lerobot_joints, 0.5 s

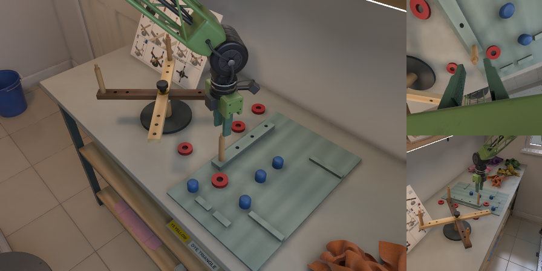R joints 13 42 93 0 45 -16, 888 -192 145, -1 0 -100, 5 -100 0, 36. Torso joints 666. Base. Camera 562 -791 773, 30 66 -69, 90 -43 -2
{"j1.pos": 13.1, "j2.pos": 41.7, "j3.pos": 93.5, "j4.pos": 0.1, "j5.pos": 45.1, "j6.pos": -15.8, "grip.pos": 34, "t1.pos": 666.1, "forward.pos": 0.0, "left.pos": 0.0, "turn_left.pos": 0.0}

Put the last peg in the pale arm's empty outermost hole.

{"j1.pos": 13.1, "j2.pos": 43.1, "j3.pos": 94.2, "j4.pos": 0.0, "j5.pos": 42.8, "j6.pos": -15.7, "grip.pos": 34, "t1.pos": 666.0, "forward.pos": 0.1, "left.pos": 0.0, "turn_left.pos": 0.0}
